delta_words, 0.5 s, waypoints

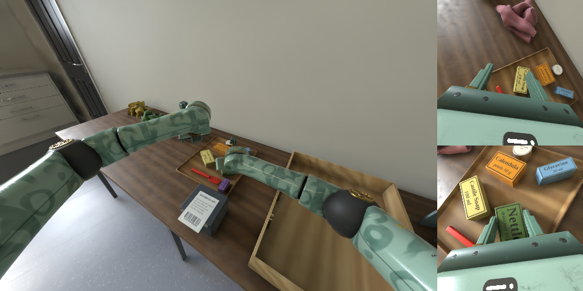R 34 474 489, -12 74 67, 98 0 17, 54. L -111 339 510, -24 75 62, 94 1 35, 70. Base. Head 8 37. Camera 504, 0 60 80, 100 0 0

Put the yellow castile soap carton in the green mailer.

R right 14 up 76 near 27 ccw 1 close 2 L right 26 near 5 tipaway 0 close 1 B500500500
